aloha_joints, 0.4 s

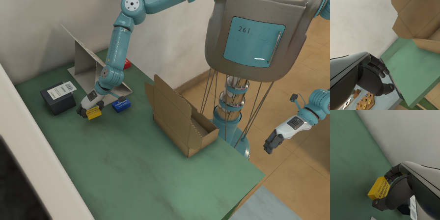R joints 72 57 -107 64 43 -48 72, 496 -578 61, -19 -25 -95, 80 -60 0, 55, tips 16 11 124, 21 80 125, 4 81 125. L joints 48 54 -69 111 37 -35 30, 482 155 153, 21 -16 -96, -77 59 -26, 28, tips 15 -26 124, 21 -68 125, 4 -69 125. Torso joints 411. Base. Camera 1050 -51 849, -64 -22 -74, -34 94 2
[0.838, 0.937, -1.197, 1.946, 0.637, -0.617, 0.525, 0.29, 0.015, -0.026, 0.124, 0.021, -0.068, 0.125, 0.004, -0.069, 0.125, 1.259, 0.992, -1.874, 1.112, 0.746, -0.841, 1.262, 0.57, 0.016, 0.011, 0.124, 0.021, 0.080, 0.125, 0.004, 0.081, 0.125, 0.411, 0.000, 0.000, 0.000]

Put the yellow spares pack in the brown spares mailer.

[0.838, 0.937, -1.197, 1.946, 0.637, -0.617, 0.525, 0.29, 0.015, -0.026, 0.124, 0.021, -0.068, 0.125, 0.004, -0.069, 0.125, 1.350, 1.131, -1.850, 1.373, 0.801, -1.011, 1.214, 0.42, 0.016, 0.027, 0.122, 0.021, 0.070, 0.124, 0.004, 0.074, 0.124, 0.411, 0.000, 0.000, 0.000]
